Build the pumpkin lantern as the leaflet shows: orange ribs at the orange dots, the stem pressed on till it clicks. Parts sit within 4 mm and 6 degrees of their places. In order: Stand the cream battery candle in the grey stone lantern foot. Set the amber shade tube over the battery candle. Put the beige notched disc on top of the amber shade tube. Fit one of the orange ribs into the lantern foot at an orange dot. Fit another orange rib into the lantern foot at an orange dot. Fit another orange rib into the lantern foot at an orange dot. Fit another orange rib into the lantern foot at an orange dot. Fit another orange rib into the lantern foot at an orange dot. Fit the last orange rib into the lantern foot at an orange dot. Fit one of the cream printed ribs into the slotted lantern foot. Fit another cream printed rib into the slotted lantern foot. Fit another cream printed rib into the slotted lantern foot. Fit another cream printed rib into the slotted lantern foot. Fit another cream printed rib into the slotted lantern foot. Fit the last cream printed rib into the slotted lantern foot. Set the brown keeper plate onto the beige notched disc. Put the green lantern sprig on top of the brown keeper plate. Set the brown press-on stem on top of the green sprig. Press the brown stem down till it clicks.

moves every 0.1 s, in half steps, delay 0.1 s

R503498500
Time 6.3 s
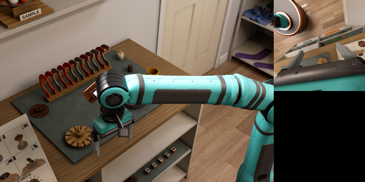C541 R492718435500600500420500440110

B501504500
B503515500
R501498498 B506530500
B509543499
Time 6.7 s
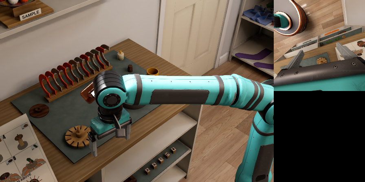C541 R487717432500600500420500440110

B512552499
B513557500
B512556500
B510551499
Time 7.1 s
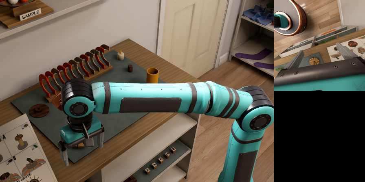C541 R464718422500600500420500440110

B509542499
B506529500
B503514500
hold
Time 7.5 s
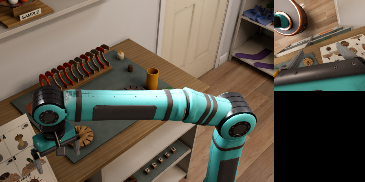C541 R452718417500600500420500440110

hold
hold
hold
hold
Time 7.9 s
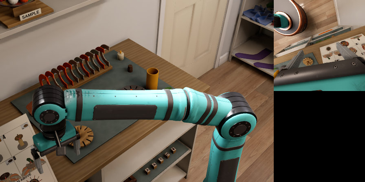C541 R452717417500600500420500440110

hold
hold
E511511
E537537
E571570
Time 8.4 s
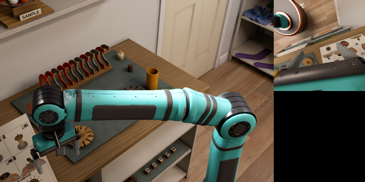C541 R452717417500600500420500440110

E603601
E622621
E626625
E612611
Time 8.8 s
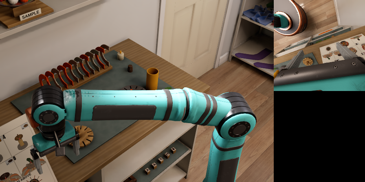C541 R452717417500600500420500440110

E584582
hold
hold
hold
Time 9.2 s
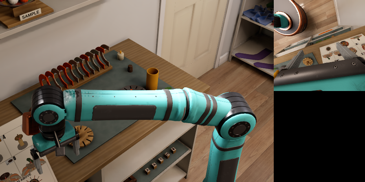C541 R452717417500600500420500440110

hold
hold
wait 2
R505502516500500500460
R510506537500500500460
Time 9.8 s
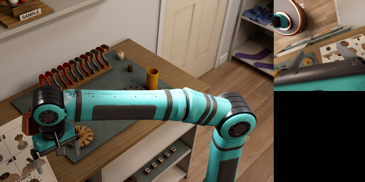C541 R452718418500600500420500440109

R517514575500500500460
R521522605500500500471
R525528631
R525532641
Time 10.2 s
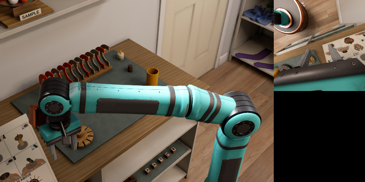C541 R455722435501600499420500440058

R529532646502500501500
R529534646
R529532646
R529532646
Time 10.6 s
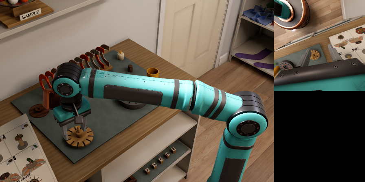C541 R460728461500600499420500440058

R528532647
R530534649
R528534650
R527534649
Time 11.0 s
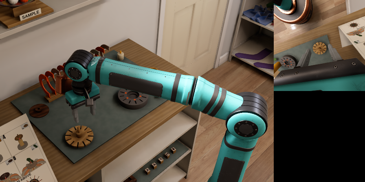C541 R464734487500600499420499440058

R528534647
R528532647
R530532649
R527534649
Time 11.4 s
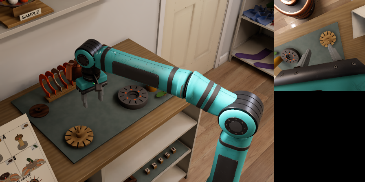C541 R469741514500600499420499440058

R527534649
R528534647
R528532647
R527534649
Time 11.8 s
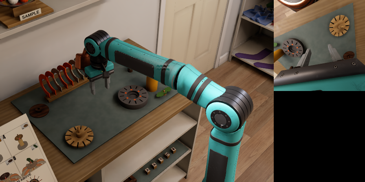C541 R474747540500600499420499440058

R527534649503498500500
R527534649
R528534647
R527534648
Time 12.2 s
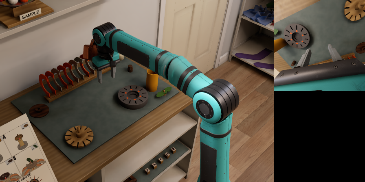C541 R478754567500600499420500440058

R527534648
R527534648
R527534648
R527534648
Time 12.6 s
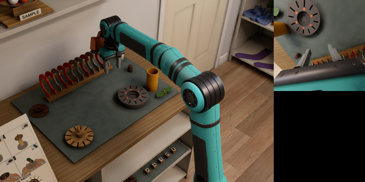C541 R483760594500600499420500440058

R525534646
R525534646
R525534646
R523534645
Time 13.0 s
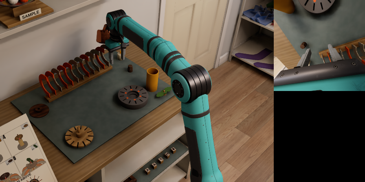C541 R487767620500600500420500440058

R517532640
R512530634
R507528620
R504524601500502500500
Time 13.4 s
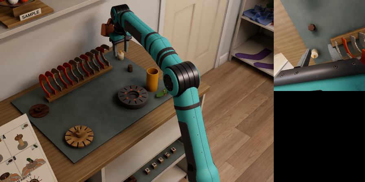C541 R490773645500600500420500440058

R501516571
R501508546
R500502520
R500498507
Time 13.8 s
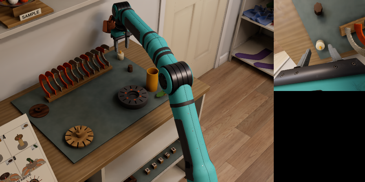C541 R490775656500600499420499440058

hold
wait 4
R498496496
R499494494
R499494494
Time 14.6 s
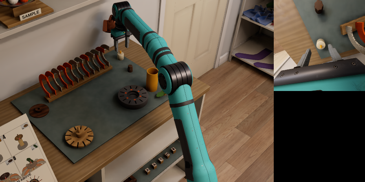C541 R490775656500600499420500440058

hold
hold
R495514496
R494532495
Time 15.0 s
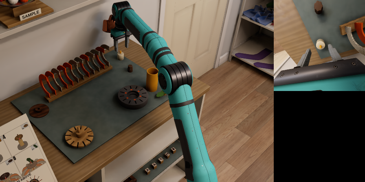C541 R490776656500600500420500440058

R492546497
R495548496
R497540498
R498526496
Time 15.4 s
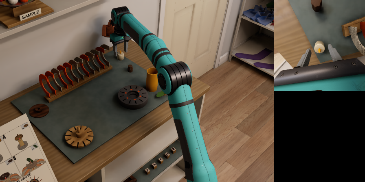C541 R489784656500600499420500440058

R500512497
hold
hold
R500498497500500500472
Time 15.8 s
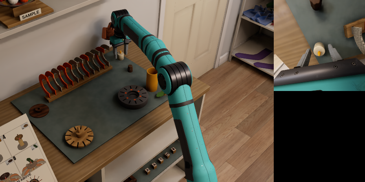C541 R489786656500600499420500440058

hold
hold
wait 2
R500496497502500501494
hold
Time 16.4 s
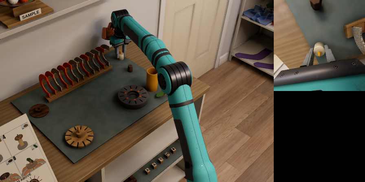C541 R489787656500600499420500440034

hold
hold
R502482494
R505466486
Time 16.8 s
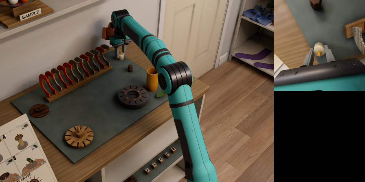C541 R489786655499600500420499440034

R513448455
R524440421500502500500
R533440385503504500500
R540446365
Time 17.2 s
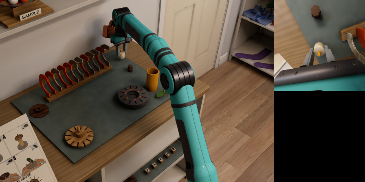C541 R491778647499600500419500441034

R541460356502504501500
R538470355
R535480352
R530488347
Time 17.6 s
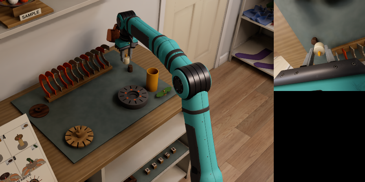C541 R499772621499600501418500443034

R528494343498498499500
R526498342
R525504348498496499500
R525508360
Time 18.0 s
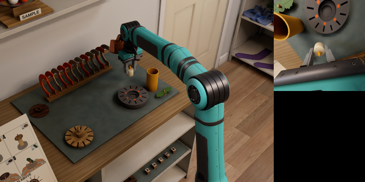C541 R504771593499600501419500442034

R519518385
R515526412497498500500
R508530446
R504524471
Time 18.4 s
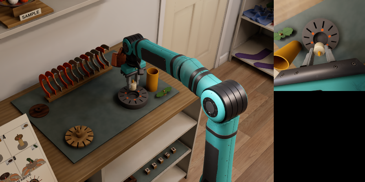C541 R507775574499600501420500441034

R503514490498500499500
hold
hold
hold
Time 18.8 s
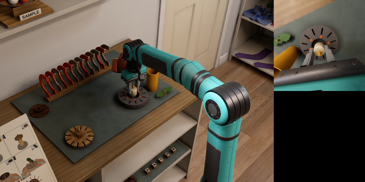C541 R507778572500600500420500440034

hold
hold
hold
R503498500
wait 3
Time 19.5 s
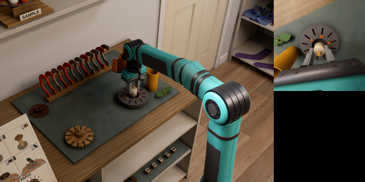C541 R508778572500600500420500440034

R500510497
R500522497
R500524497
R500516500
R500510500
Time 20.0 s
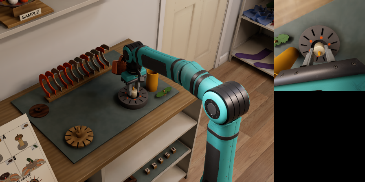C541 R507782572500600499420500440034

R501508498
R501506498
hold
hold
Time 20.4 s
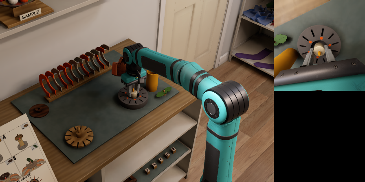C541 R507783572500600500420500440034

R501500498500500500516
hold
hold
hold
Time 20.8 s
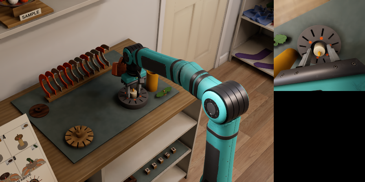C541 R507783572500600499420500440050

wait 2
R501482498500500500532
R504462501
R514430511
R526408522
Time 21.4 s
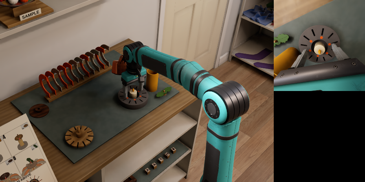C541 R508778572500600499420500440082

R539400534
R551410543
R563434556
R571460565
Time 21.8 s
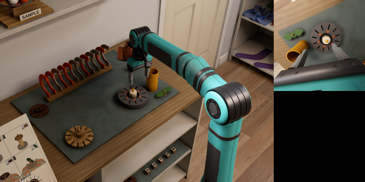C541 R516762580500600499420499440082

R574482568
R569496561
R553500546
R535502531
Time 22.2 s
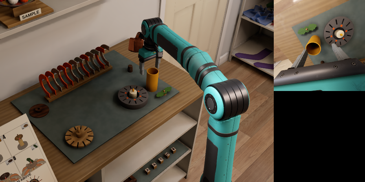C541 R528760591500600499420499440082

R518500513503500500500
R508498503
hold
hold
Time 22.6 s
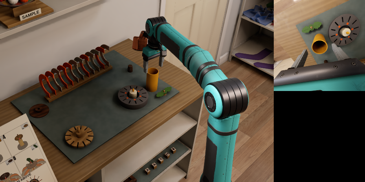C541 R531760593500600500420500440082

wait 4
R500498497
hold
hold
R498512499
R498526499
R498540499
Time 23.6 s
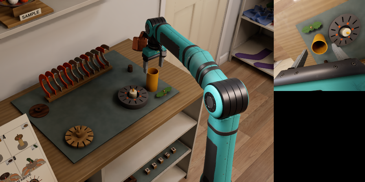C541 R530763594500600500420500440082

R500540497
R500534497
R500524497
hold
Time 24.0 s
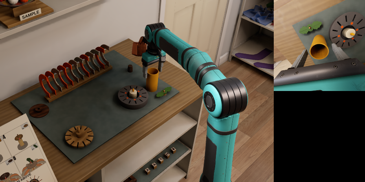C541 R530770593500600500420500440082

hold
hold
R501498498500500500471
hold
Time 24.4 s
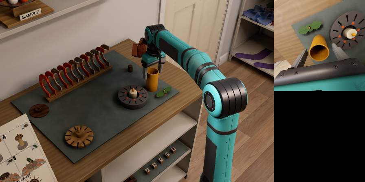C541 R530770593500600500420500440070

hold
R500498497
hold
R500498497500500500495
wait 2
R498484496
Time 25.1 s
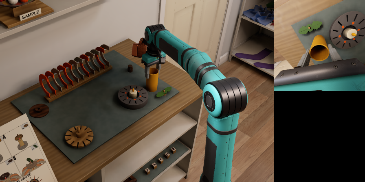C541 R530770594500600500420500440056

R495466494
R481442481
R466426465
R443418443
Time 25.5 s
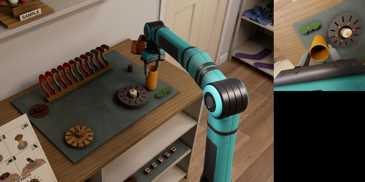C541 R527762591500600500420500440056

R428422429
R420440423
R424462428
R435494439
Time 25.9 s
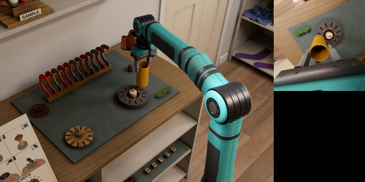C541 R514751578500600500420500440057

R450522450
R468544469
R486552485
R496546495
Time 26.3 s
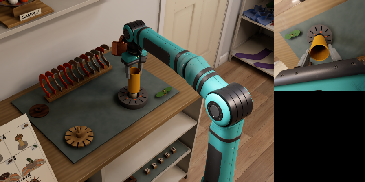C541 R507757572500600500420500440056

R501532498
R501516498
hold
hold
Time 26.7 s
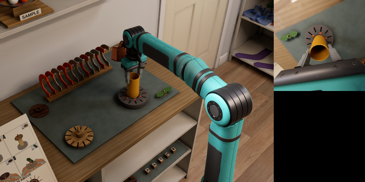C541 R507762572500600500420500440056

hold
hold
hold
R503498500
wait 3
R501498498
R501500498
R501504498
